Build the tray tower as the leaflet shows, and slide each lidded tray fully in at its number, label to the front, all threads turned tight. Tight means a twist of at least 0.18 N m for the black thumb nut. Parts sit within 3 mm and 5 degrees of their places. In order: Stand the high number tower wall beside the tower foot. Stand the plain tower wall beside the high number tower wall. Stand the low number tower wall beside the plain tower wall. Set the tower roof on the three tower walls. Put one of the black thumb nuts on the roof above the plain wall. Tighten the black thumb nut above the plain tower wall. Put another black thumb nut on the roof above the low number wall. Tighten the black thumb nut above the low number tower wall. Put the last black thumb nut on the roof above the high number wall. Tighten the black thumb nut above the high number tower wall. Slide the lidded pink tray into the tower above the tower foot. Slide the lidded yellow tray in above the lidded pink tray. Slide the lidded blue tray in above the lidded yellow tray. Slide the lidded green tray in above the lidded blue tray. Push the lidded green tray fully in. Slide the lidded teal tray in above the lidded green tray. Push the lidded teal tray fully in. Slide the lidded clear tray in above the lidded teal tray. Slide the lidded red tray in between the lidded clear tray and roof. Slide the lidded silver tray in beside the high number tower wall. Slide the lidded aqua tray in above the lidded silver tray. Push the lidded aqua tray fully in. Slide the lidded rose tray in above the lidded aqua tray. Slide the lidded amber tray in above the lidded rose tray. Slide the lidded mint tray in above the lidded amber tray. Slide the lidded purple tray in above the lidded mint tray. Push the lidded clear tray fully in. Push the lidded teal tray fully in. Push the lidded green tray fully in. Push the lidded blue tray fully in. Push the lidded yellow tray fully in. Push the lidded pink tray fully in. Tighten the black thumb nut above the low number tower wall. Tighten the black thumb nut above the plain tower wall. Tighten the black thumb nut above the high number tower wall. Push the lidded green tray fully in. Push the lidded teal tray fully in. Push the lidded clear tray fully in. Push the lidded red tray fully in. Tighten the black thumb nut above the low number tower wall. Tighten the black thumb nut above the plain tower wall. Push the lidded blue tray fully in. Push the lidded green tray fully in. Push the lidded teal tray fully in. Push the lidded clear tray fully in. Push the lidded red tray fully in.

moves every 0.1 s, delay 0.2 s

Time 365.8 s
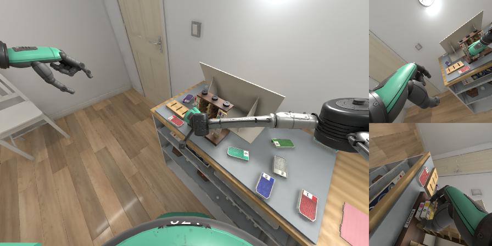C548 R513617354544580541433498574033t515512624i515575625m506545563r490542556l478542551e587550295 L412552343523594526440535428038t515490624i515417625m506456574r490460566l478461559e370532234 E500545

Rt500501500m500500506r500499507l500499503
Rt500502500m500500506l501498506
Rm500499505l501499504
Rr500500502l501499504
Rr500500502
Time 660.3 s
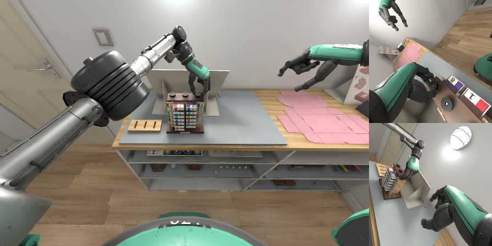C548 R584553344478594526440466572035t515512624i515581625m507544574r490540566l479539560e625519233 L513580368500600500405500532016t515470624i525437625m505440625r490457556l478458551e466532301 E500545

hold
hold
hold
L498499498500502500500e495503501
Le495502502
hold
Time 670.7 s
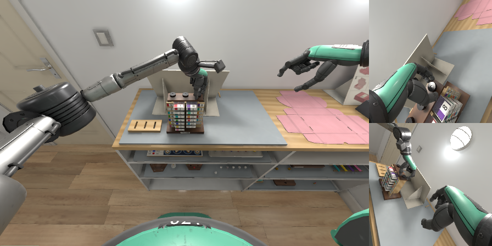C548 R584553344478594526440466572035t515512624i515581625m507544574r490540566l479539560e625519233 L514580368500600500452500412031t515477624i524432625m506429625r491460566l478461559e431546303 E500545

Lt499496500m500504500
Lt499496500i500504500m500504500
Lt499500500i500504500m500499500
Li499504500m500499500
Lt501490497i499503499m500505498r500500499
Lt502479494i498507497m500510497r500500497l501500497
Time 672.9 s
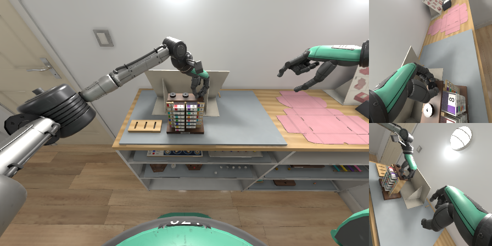C548 R584553344478594526440466572035t515512624i515581625m507544574r490540566l479539560e625519233 L514580368500600501417500444015t522468624i525438625m506438625r490459557l478459551e430547303 E500545

L500499499500514500500
L500499499499511500500t488477491
hold
hold
L499499500500511500500t487477490i498510496m501511495
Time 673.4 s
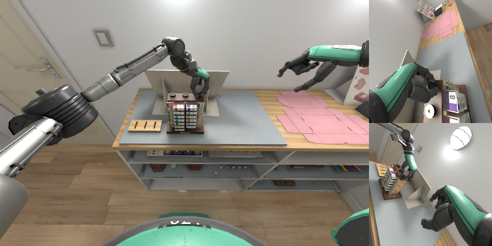C548 R584553344478594526440466572035t515512624i515581625m507544574r490540566l479539560e625519233 L514580368500600500410500456014t522467624i524440625m505437625r490457556l478458551e432548303 E500545

L499499500500519500500
L499499499500515500500
L499500500t491480492i499506499m499516494
Lt494483493i499502500
hold
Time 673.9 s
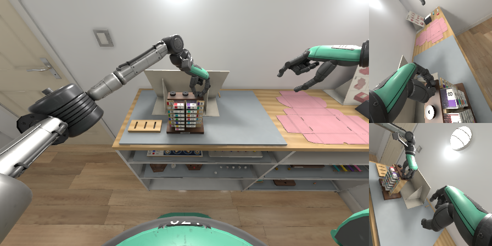C548 R584553344478594526440466572035t515512624i515581625m507544574r490540566l479539560e625519233 L513580368500600500404500472008t514464622i522449621m507433626r490457556l478458551e434547303 E500545

Lt495488495m500514494
Lt498496498m501505498
Lt500501500i501499500m501500500
Lt500501500i501497501m500499500
Lt499501500i501496501m500498500
Lt499502500i500496501m500498500
Lt498507500i501491501m500495499r500501501l500501501
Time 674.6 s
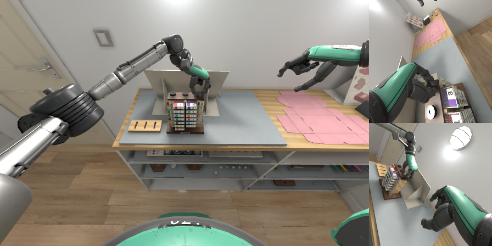C548 R584553344478594526440466572035t515512624i515581625m507544574r490540566l479539560e625519233 L513580368500600500404500473010t515466623i522449622m506432626r490457556l478458551e435547304 E500545

Lt499513501i501485503m500492500r500501502
Lt499514501i501481503m500495500r500502506l501502505
Lt500508501i501483502m500499500r500501504l501501503
Lt501502501i500492501m500503500r500503504l501501506
Li500499500r500501505
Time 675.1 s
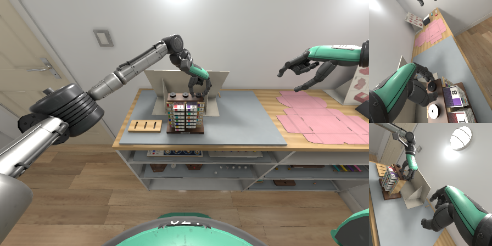C548 R584553344478594526440466572035t515512624i515581625m507544574r490540566l479539560e625519233 L513580368500600500404500473039t514480624i524428625m506425626r490459560l478460555e435547303 E500545

L500499500500497500500i500503500l500501504
L500499500500479500500r500499503l500500502
L499500499500460500500e482505497
L499500498500450500500r500500501
L500499499501450499500l501500500
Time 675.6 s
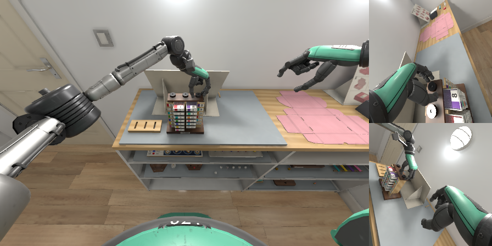C548 R584553344478594526440466572035t515512624i515581625m507544574r490540566l479539560e625519233 L513580368499600500411499454037t515479625i524428625m506427626r490460565l478461559e433548303 E500545

L501498501501465499500
L502499500
L501499500500497500500
hold
hold
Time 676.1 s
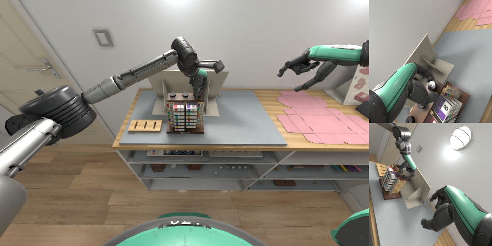C548 R584553344478594526440466572035t515512624i515581625m507544574r490540566l479539560e625519233 L513580368500600501452500412036t515479625i524428625m506427626r490460566l479461559e430548303 E500545

hold
hold
L500500501
L499501502t500496500i500503500m500503500
Lt500494500i500505500m500506500
Lt500494500i500505500
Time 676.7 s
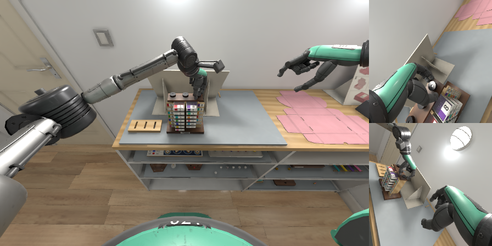C548 R584553344478594526440466572035t515512624i515581625m507544574r490540566l479539560e625519233 L513580368500600501452501412036t515479625i524428625m506427626r490460566l479461559e430548303 E500545

L500500500t500494500i500505500m500506500
Lt500495500i500505500m500506500
Lt500495500i500505500m500506500
Lt500500499i500503500m500501500
Lt501489496i499505498m500505497r500500499l500500499
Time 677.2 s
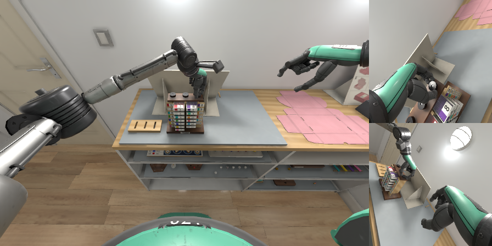C548 R584553344478594526440466572035t515512624i515581625m507544574r490540566l479539560e625519233 L513580369500600501452501412022t515472625i524435626m506435626r490460566l479461559e430548303 E500545

Lt502478493i498509497m500510495r500500497l500500497
Lt503471489i498512495m500513493
Li498512496m499513495r500500497
Lr500500497l501499498
L500499500500502500500t502474490l501499498
L500499500500510500500i498513496r500500497l501499498
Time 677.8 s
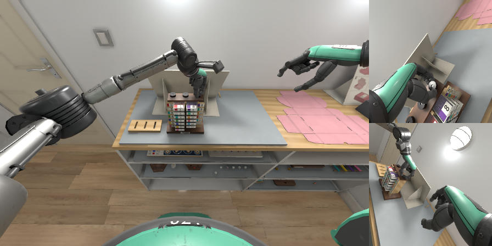C548 R584553344478594526440466572035t515512624i515581625m507544574r490540566l479539560e625519233 L513580369500600501452501412017t515469624i524437625m506437625r490460563l479460557e430548303 E500545

L500499500500518500500r500499497l500500498
L500499500500522500500
L501499499500523500500t500474490r500499497l500500498
L501499499500522500500
L501499499500519500500t496475490m501511495r500499498l500499498
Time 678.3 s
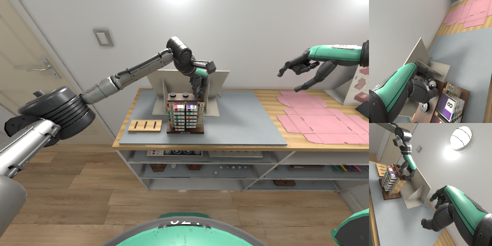C548 R584553344478594526440466572035t515512624i515581625m507544574r490540566l479539560e625519233 L513580369500600501434500425017t519469624i524436625m505438625r490459559l479460554e429549302 E500545

L501499499500512500500
Lt492475490r500498499
hold
Lt490475490m501509495
L501499499500503500500
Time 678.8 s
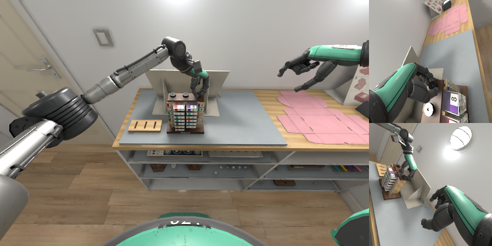C548 R584553344478594526440466572035t515512624i515581625m507544574r490540566l479539560e625519233 L513580369500600501417500445016t522469624i524436625m505439625r490458556l478459551e431549302 E500545

L500499499500519501500
L500499499500532501500t489475490m500509496
L500499499500525500500
L500499499500511500500t486475489
L500499499500503500500
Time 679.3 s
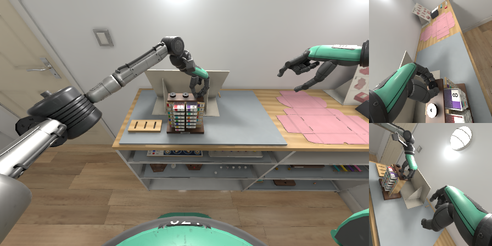C548 R584553344478594526440466572035t515512624i515581625m507544574r490540566l479539560e625519233 L513580368500600500405500470016t522469624i524436625m506439625r490457556l478459551e435549303 E500545

hold
L500499500500501500500t486476490i498511496m500511495
L500499501500505500500
L500499501500509500500
L500499500500507500500
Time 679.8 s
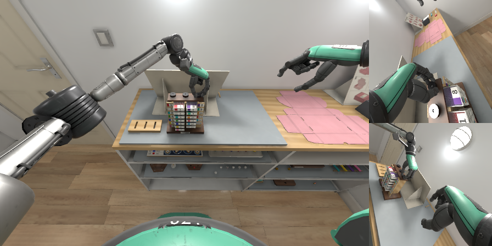C548 R584553344478594526440466572035t515512624i515581625m507544574r490540566l479539560e625519233 L513580368500600500403500474015t521468624i524438625m505437625r490457556l478459551e436549303 E500545

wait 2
Lt494488497i499505499m501506498
Lt501500500i500501500m500501500
Lt500501500i500499500m500499500
Lt498501500i500499500m500498500
Lt497502500i500498500m500497500
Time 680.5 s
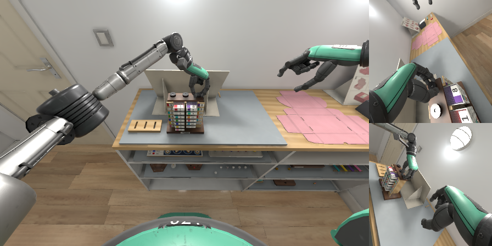C548 R584553344478594526440466572035t515512624i515581625m507544574r490540566l479539560e625519233 L513580368500600500402500482016t523469624i524437625m505437625r490457556l478459551e438548304 E500545

Lt498502500i500497500m500497500
Lt495508500i500491500m501491500r500500503l500501501
Lt494509500i499493500m501493500r500501504l501502505
Lt495506500m501496500r500502507
Lt497502500m501499500l500501503
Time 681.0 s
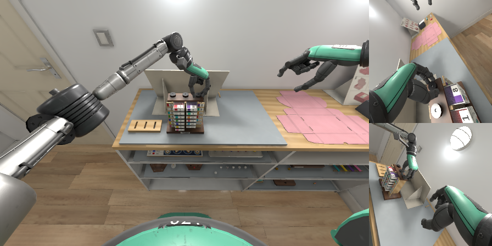C548 R584553344478594526440466572035t515512624i515581625m507544574r490540566l479539560e625519233 L513580368500600500402500482026t521473624i525433625m504432625r490457556l478459551e438548304 E500545

L499498500t498503500i500497500m501497500r499500503l500500502
L499495500r500500502l500500502
L500490500i500497500r500500502
L500486499l500500502
L500481499r500500502
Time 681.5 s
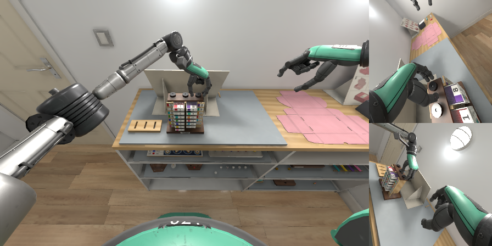C548 R584553344478594526440466572035t515512624i515581625m507544574r490540566l479539560e625519233 L513579369500600500402500482040t515481624i524426625m506425625r490459563l478461557e438547304 E500545

L500476500r500501501l500500502
L500480500
L500490499
hold
hold
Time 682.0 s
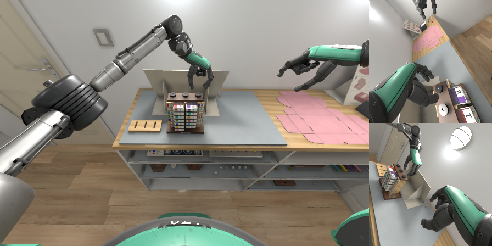C548 R584553344478594526440466572035t515512624i515581625m507544574r490540566l479539560e625519233 L513570368500600500402500482042t515482624i524425625m506425625r490460566l478461560e439543304 E500545

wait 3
L499500500
hold
hold
L500500500
hold
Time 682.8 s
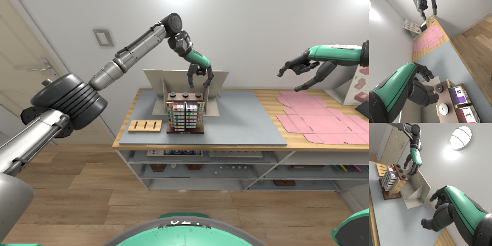C548 R584553344478594526440466572035t515512624i515581625m507544574r490540566l479539560e625519233 L513569368500600500402500482042t515482624i524425625m506425625r490460566l478461560e439543304 E500545

R499500500 L499500500
R497505501 L494498500
R494512501 L487496501
R488521503 L475493502
R483529504499500500500 L464491502e476497498
R480534505497498500500 L455490503e471496496
R481536505495497501500 L449491503499499500500
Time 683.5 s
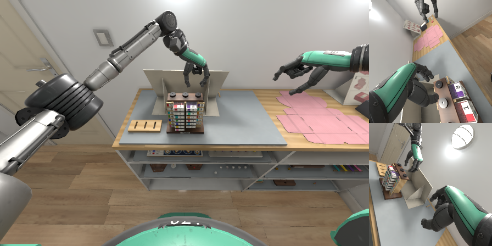C548 R581558344478594526440466572035t515512624i515581625m507544574r490540566l479539560e625521234 L507568369500600500402500482042t515482624i524425625m506425625r490460566l478461560e435543304 E500545

R484537506491497501500 L447494503497497500500
R483537509487495501500 L448497504495494500500
R478540512484492500500 L448502504494491499500
R475544514481490500500 L448510505493489498500
R475542519481491500500 L451519504492489497500
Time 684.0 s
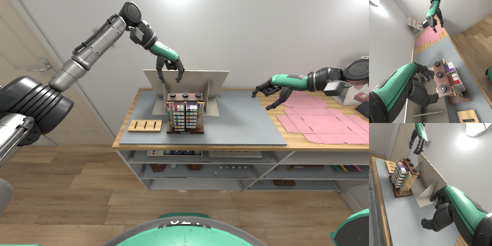C548 R571578347475596512436475572035t515512624i515581625m507544574r490540566l479539560e623552246 L481564370501600497403500478042t515482624i524425625m506425625r490460566l478461560e419543301 E500545

R478538524483492500500 L456527504492488497500e480509489
R483531531487494499500 L461535504492488497500e482511489
R488522536492496499500 L466539503492488497500
R493513536497498499500 L469543503493488496500
R497505533 L471543502494488496500
